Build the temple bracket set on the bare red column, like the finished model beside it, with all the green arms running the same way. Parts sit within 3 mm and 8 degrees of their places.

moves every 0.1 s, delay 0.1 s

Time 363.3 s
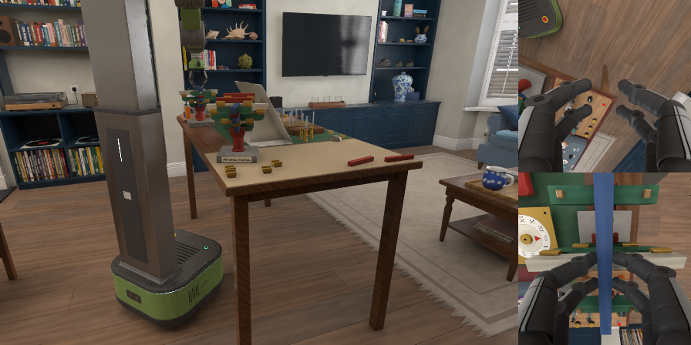C519 R410526719500600499406500466013t518486646i518515646m482515646r482486646e424469643 L320488762501600500430500571031t518523646i518477646m482477647r482523647e336449689

R500505498500500499500
R500504498
R500504498
R500505498
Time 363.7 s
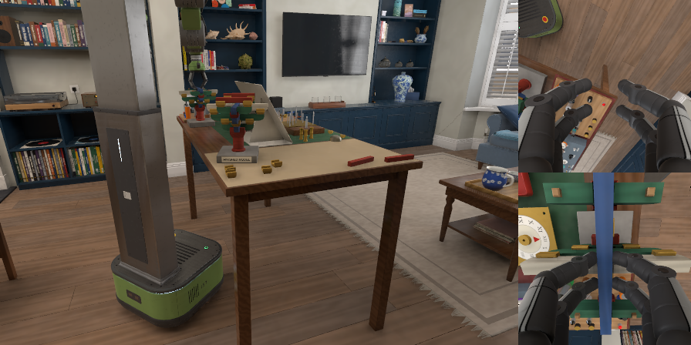C519 R410528719501600498406500466013t518486646i518515646m482515646r482486646e424470643 L320488762501600500430500571031t518523646i518477646m482477647r482523647e336449689

R500505498
R501504498
R501503498
hold
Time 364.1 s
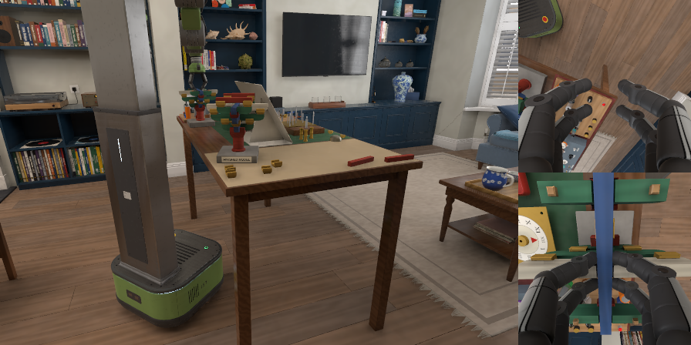C519 R410531719501600498406500466013t518486646i518515646m482515646r482486646e424471643 L320488762501600500430500571031t518523646i518477646m482477647r482523647e336449689

hold
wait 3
R501498498
hold
hold
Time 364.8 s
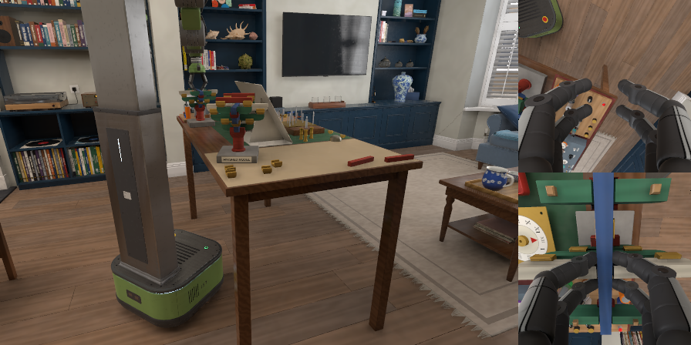C519 R410531719501600499406500466013t518486646i518515646m482515646r482486646e424471643 L320488762501600500430500571031t518523646i518477646m482477647r482523647e336449689

hold
R500499498t500509496i500486494m500487495
R500499498500501500500
hold
Rt500507497i500490496m500490497r500510496
Rt500502499i500497499m500497499r500504499
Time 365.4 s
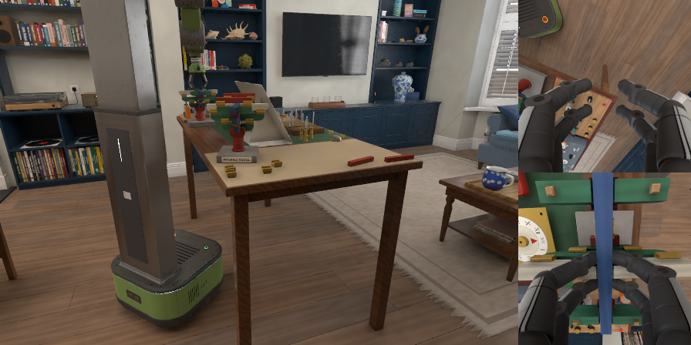C519 R410531719501600498406500466013t518486646i518515646m482515646r482486646e424471643 L320488762501600500430500571031t518523646i518477646m482477647r482523647e336449689

Rt500499500i500501500m500501500r500499500
Rt500499500i500501500m500501500r500499500
Rt500498500i500502500m500502500r500498500
R500499498t500498500i500502500m500502500r500498500
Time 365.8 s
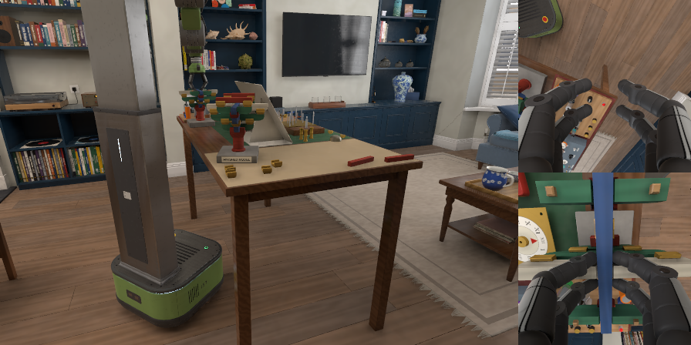C519 R410531719501600498406500466017t518484646i518517646m482517647r482484647e424471643 L320488762501600500430500571031t518523646i518477646m482477647r482523647e336449689

Rt500494500i500506500m500505500r500494500
Rt500494500m500505500r500494500
Rt500495500m500505500
Rr500497500
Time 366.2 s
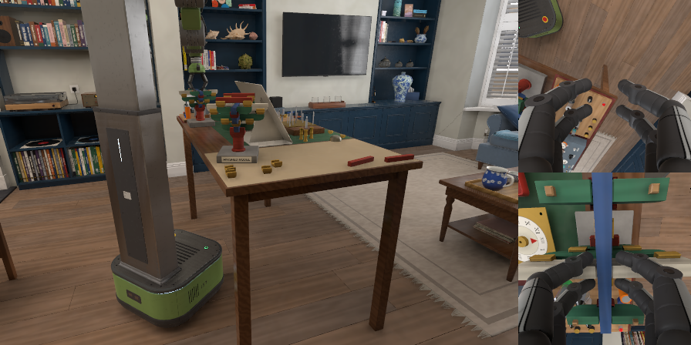C519 R410531719501600498406500466029t518478646i518522646m482522647r482478647e424471643 L320488762501600500430500571031t518523646i518477646m482477647r482523647e336449689

Rt500499500
hold
hold
R501491496
R502483494501499500500
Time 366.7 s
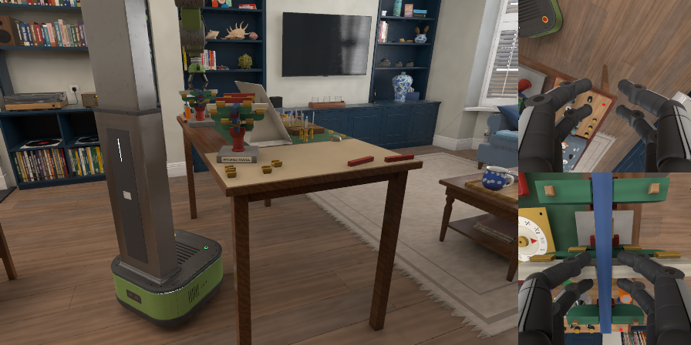C519 R410529719501600499406500466030t518477646i518523646m482523647r482477647e424471643 L320488762501600500430500571031t518523646i518477646m482477647r482523647e336449689

R503478488501496501500
R505478480500493501500t500497500i500503500m500503500r500497500
R507481468500490500500t500495500i500506500m500505500r500495500
R509486458500486500500t500495500r500495500
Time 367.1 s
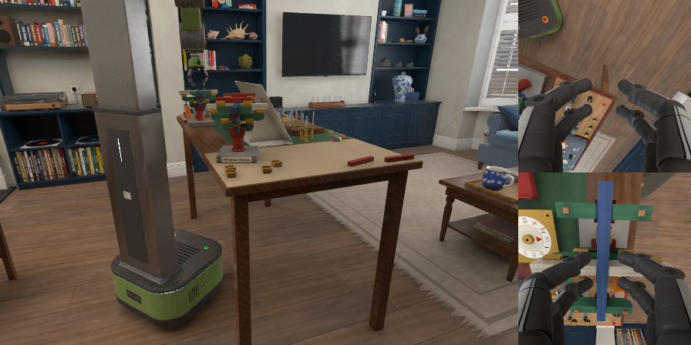C519 R411521713500600500409500459033t518476646i518524646m482524647r482476647e425471639 L320488762501600500430501571031t518523646i518477646m482477647r482523647e336449689

R511491452500484500500
R512494452500484500500
R510497457499485500500
R508500464498487500500
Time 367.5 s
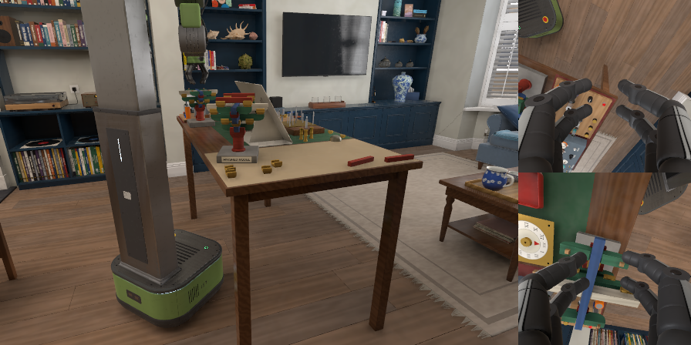C519 R415518691500600502422501438041t518472646i518529646m482528647r482472647e429476617 L320488761501600500430501571031t518523646i518477646m482477647r482523647e336449690

R506501474498491500500
R505500482499494499500
R503500490
hold
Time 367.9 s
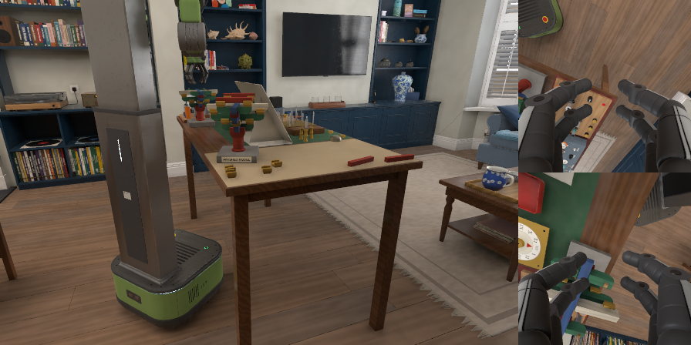C519 R416518684500600501428501430041t518472646i518529646m482528647r482472647e430476610 L320488762501600500430501571031t518523646i518477646m482477647r482523647e336449690

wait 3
R500500498
hold
R501500498
R501500498
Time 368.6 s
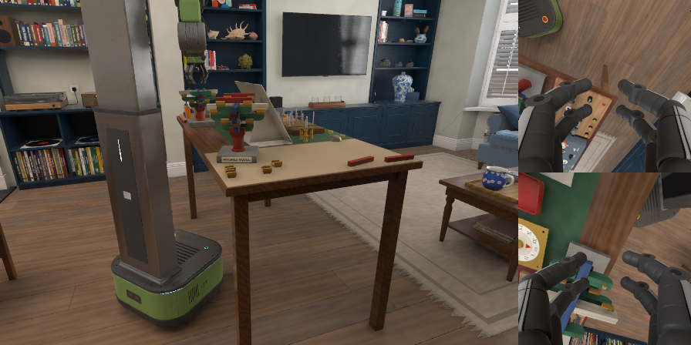C519 R416518683500600500428500430041t518472646i518529646m482528647r482472647e430476610 L320488762501600500430500571031t518523646i518477646m482477647r482523647e336449690

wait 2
B497502496
B490507484
B479513467
B469519451
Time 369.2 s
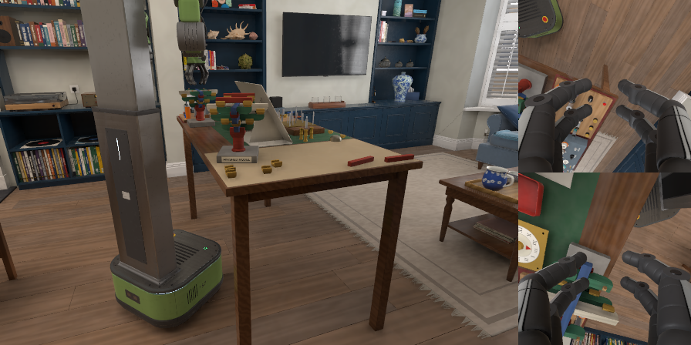C519 R417518681500600500426500433041t518472646i518529646m482528647r482472647e427476605 L323488763500600500432500574031t518523646i518477646m482477647r482523647e337449689

B462524441
B459527435
B458526435
B462524440
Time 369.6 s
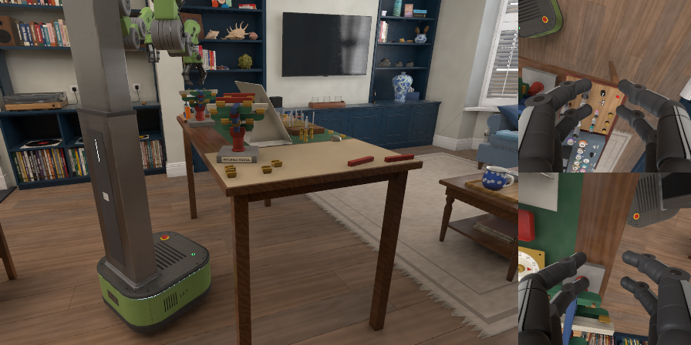C519 R415518664500600501415501447041t518472646i518529646m482528647r482472647e411476588 L337488761501600500447500584031t518523646i518477646m482477647r482523647e338449687

B469520450
B478514464
B489507481
hold
